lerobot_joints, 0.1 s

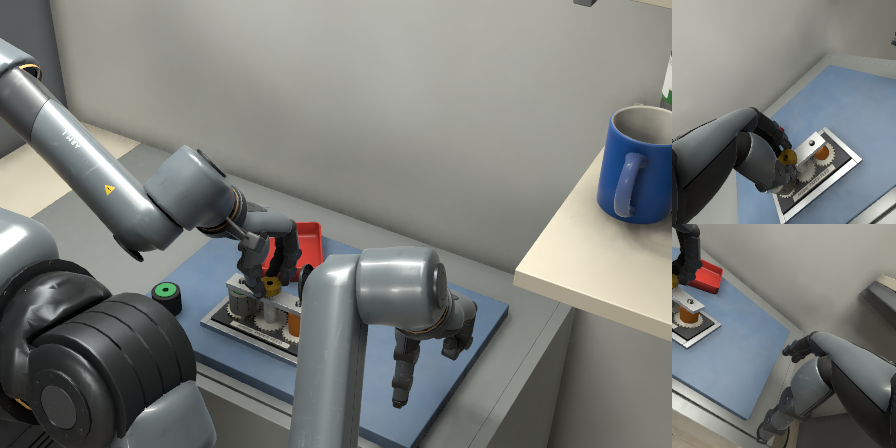R joints -13 32 6 141 25 -89 21, 435 -336 121, 0 0 -100, 100 -6 0, 96, tips 17 -13 122, 29 106 123, 6 107 125, -13 40 67. L joints 92 34 -100 116 44 -69 107, 495 -95 104, 0 -1 -100, -99 17 0, 20, tips 17 -29 123, 25 -66 125, 6 -64 124, -14 -43 56. Torso joints 633. Camera -315 -601 885, 72 37 -59, 46 -89 1
{"right_j1.pos": -12.7, "right_j2.pos": 31.6, "right_j3.pos": 6.4, "right_j4.pos": 141.4, "right_j5.pos": 25.4, "right_j6.pos": -89.3, "right_j7.pos": 20.7, "right_grip.pos": 100, "right_thumb_x.pos": 16.8, "right_thumb_y.pos": -12.9, "right_thumb_z.pos": 121.8, "right_index_x.pos": 29.1, "right_index_y.pos": 106.0, "right_index_z.pos": 123.5, "right_middle_x.pos": 5.6, "right_middle_y.pos": 107.0, "right_middle_z.pos": 124.6, "right_ring_x.pos": -13.1, "right_ring_y.pos": 39.9, "right_ring_z.pos": 67.0, "left_j1.pos": 92.1, "left_j2.pos": 34.4, "left_j3.pos": -100.5, "left_j4.pos": 116.2, "left_j5.pos": 44.4, "left_j6.pos": -68.7, "left_j7.pos": 107.2, "left_grip.pos": 21, "left_thumb_x.pos": 16.9, "left_thumb_y.pos": -28.8, "left_thumb_z.pos": 123.0, "left_index_x.pos": 25.3, "left_index_y.pos": -66.2, "left_index_z.pos": 124.6, "left_middle_x.pos": 5.6, "left_middle_y.pos": -64.3, "left_middle_z.pos": 123.7, "left_ring_x.pos": -13.6, "left_ring_y.pos": -43.0, "left_ring_z.pos": 56.5, "t1.pos": 632.8}

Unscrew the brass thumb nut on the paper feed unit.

{"right_j1.pos": -12.9, "right_j2.pos": 31.4, "right_j3.pos": 6.2, "right_j4.pos": 141.2, "right_j5.pos": 25.1, "right_j6.pos": -88.9, "right_j7.pos": 20.6, "right_grip.pos": 100, "right_thumb_x.pos": 16.8, "right_thumb_y.pos": -12.7, "right_thumb_z.pos": 121.9, "right_index_x.pos": 29.1, "right_index_y.pos": 105.9, "right_index_z.pos": 123.5, "right_middle_x.pos": 5.6, "right_middle_y.pos": 107.0, "right_middle_z.pos": 124.6, "right_ring_x.pos": -12.9, "right_ring_y.pos": 39.9, "right_ring_z.pos": 66.9, "left_j1.pos": 90.1, "left_j2.pos": 24.4, "left_j3.pos": -95.4, "left_j4.pos": 108.7, "left_j5.pos": 53.5, "left_j6.pos": -89.8, "left_j7.pos": 128.6, "left_grip.pos": 6, "left_thumb_x.pos": 19.0, "left_thumb_y.pos": -43.2, "left_thumb_z.pos": 119.1, "left_index_x.pos": 24.3, "left_index_y.pos": -56.1, "left_index_z.pos": 121.9, "left_middle_x.pos": 5.6, "left_middle_y.pos": -59.2, "left_middle_z.pos": 122.0, "left_ring_x.pos": -13.5, "left_ring_y.pos": -43.1, "left_ring_z.pos": 56.5, "t1.pos": 635.2}
